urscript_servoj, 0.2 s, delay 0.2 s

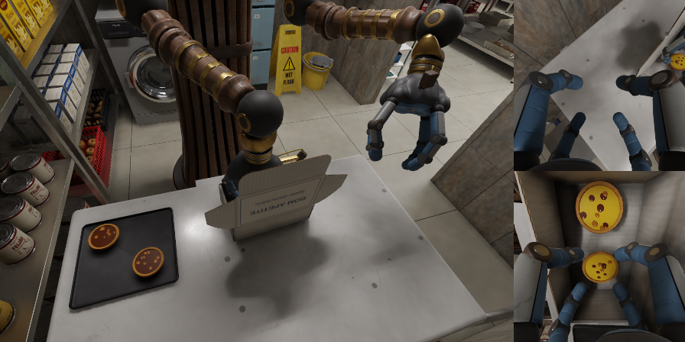R joints -13 26 -18 61 7 -86 68, 673 10 45, 0 0 -100, 76 -65 0, 75, tips 0 -47 179, 47 0 179, 0 47 178, -46 0 179. L joints 15 8 6 97 33 -80 72, 727 313 203, 56 -37 -74, -10 -92 38, 79, tips 0 50 179, 49 0 178, 0 -49 178, -49 0 178. Torso joints 655. Base. Camera 1018 -98 595, -62 20 -76, 25 97 4
servoj([-0.2208, 0.4542, -0.3061, 1.0680, 0.1289, -1.4986, 1.1912]) # right
rq_move(158) # right
set_thumb([0.000, -0.047, 0.179]) # right
set_index([0.047, 0.000, 0.179]) # right
set_middle([0.000, 0.047, 0.178]) # right
set_ring([-0.046, 0.000, 0.179]) # right
servoj([0.2553, 0.1480, 0.1051, 1.6913, 0.5746, -1.3903, 1.2520]) # left
rq_move(152) # left
set_thumb([0.000, 0.050, 0.179]) # left
set_index([0.049, 0.000, 0.178]) # left
set_middle([0.000, -0.049, 0.178]) # left
set_ring([-0.049, 0.000, 0.178]) # left
set_torso([0.655])
set_base([0.000, 0.000, 0.0000])

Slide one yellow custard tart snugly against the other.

servoj([-0.1926, 0.4508, -0.3462, 1.1127, 0.1446, -1.5374, 1.2047]) # right
set_thumb([0.000, -0.046, 0.179]) # right
set_middle([0.000, 0.046, 0.178]) # right
servoj([0.2553, 0.1484, 0.1051, 1.6903, 0.5744, -1.3900, 1.2518]) # left
rq_move(151) # left
set_thumb([0.000, 0.049, 0.179]) # left
set_index([0.050, 0.000, 0.178]) # left
set_middle([0.000, -0.050, 0.178]) # left
set_ring([-0.050, 0.000, 0.178]) # left
